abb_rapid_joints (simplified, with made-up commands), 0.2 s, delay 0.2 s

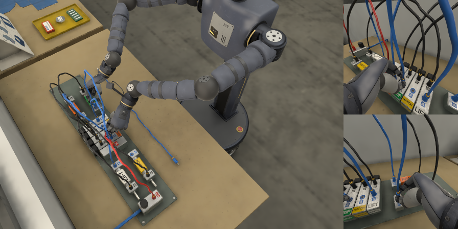R joints 78 42 -100 84 29 -40 121, 711 -189 75, 36 48 -80, 84 -53 6, 1, tips 15 35 125, 16 57 126, 6 45 63, -10 43 56, -22 42 51. L joints 86 0 -112 59 40 -63 146, 740 -24 88, 50 -35 -80, -63 -77 -6, 1, tips 14 -35 124, 16 -58 126, 7 -45 63, -11 -43 56, -22 -42 51. Torso joints 670. Base. Camera 906 605 1155, -35 -40 -85, -78 63 2
T_ROB_R: MoveAbsJ [78.4,41.8,-99.8,84.4,29.5,-39.7,121.3], v10, fine, tool0;
T_ROB_R: g_MoveTo 0.9;
T_ROB_R: Set_thumb [15.3,35.0,124.7];
T_ROB_R: Set_index [15.7,57.2,126.1];
T_ROB_R: Set_middle [6.4,44.6,62.6];
T_ROB_R: Set_ring [-10.2,42.9,55.7];
T_ROB_R: Set_little [-22.1,41.8,50.6];
T_ROB_L: MoveAbsJ [85.5,0.0,-111.9,58.7,39.7,-63.3,146.0], v10, fine, tool0;
T_ROB_L: g_MoveTo 1.2;
T_ROB_L: Set_thumb [14.1,-35.3,124.3];
T_ROB_L: Set_index [16.3,-57.5,125.6];
T_ROB_L: Set_middle [6.8,-45.4,62.8];
T_ROB_L: Set_ring [-10.5,-43.2,55.8];
T_ROB_L: Set_little [-22.0,-42.3,50.7];
Set_torso [670.2];
Set_base [0.0,0.0,0.0];

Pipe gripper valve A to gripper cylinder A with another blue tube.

T_ROB_R: MoveAbsJ [77.9,41.5,-99.7,84.0,29.0,-39.4,121.6], v10, fine, tool0;
T_ROB_R: g_MoveTo 0.4;
T_ROB_R: Set_thumb [17.2,51.9,119.2];
T_ROB_R: Set_index [18.1,40.3,120.0];
T_ROB_R: Set_middle [6.4,44.7,62.6];
T_ROB_R: Set_ring [-10.7,42.3,56.3];
T_ROB_R: Set_little [-21.7,41.8,50.6];
T_ROB_L: MoveAbsJ [84.9,-0.3,-112.0,57.9,39.5,-63.0,146.0], v20, fine, tool0;
T_ROB_L: g_MoveTo 0.0;
T_ROB_L: Set_thumb [18.3,-60.4,114.3];
T_ROB_L: Set_index [20.5,-33.6,114.6];
T_ROB_L: Set_middle [6.8,-45.4,62.9];
T_ROB_L: Set_ring [-10.7,-43.5,55.5];
T_ROB_L: Set_little [-21.5,-42.2,50.7];
